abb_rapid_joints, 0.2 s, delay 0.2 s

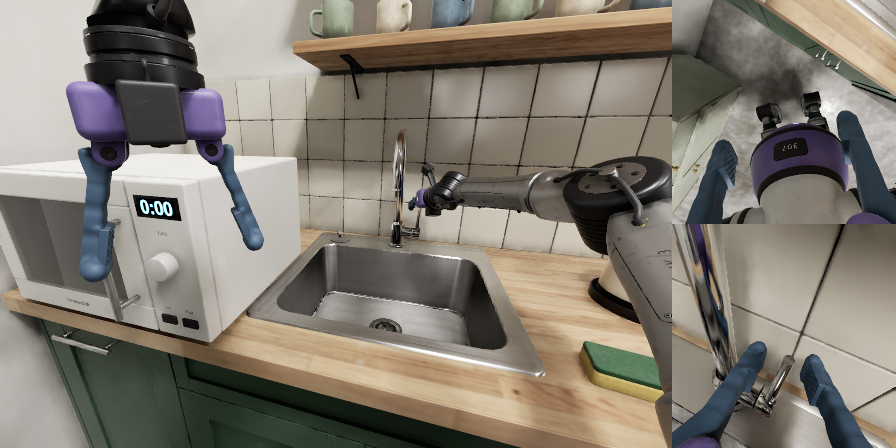R joints -57 130 32 53 -99 21 -127, 722 -667 1049, 81 -41 -41, -47 -88 -6, 37. L joints 141 3 -100 76 -39 97 -109, 375 -35 1174, 0 0 -100, 0 -100 0, 100. Torso joints 135. Camera 122 -45 1268, 83 -45 -32, -48 -88 0
T_ROB_R: MoveAbsJ [-56.6,130.0,32.2,53.2,-99.5,20.7,-126.6], vmax, fine, tool0;
T_ROB_R: g_MoveTo 36.9;
T_ROB_L: MoveAbsJ [141.1,3.4,-100.3,75.8,-39.0,97.2,-109.1], vmax, fine, tool0;
T_ROB_L: g_MoveTo 100.0;
Set_torso [135.3];

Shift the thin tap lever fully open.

T_ROB_R: MoveAbsJ [-56.6,130.1,32.1,53.2,-99.5,20.8,-126.6], vmax, fine, tool0;
T_ROB_R: g_MoveTo 0.0;
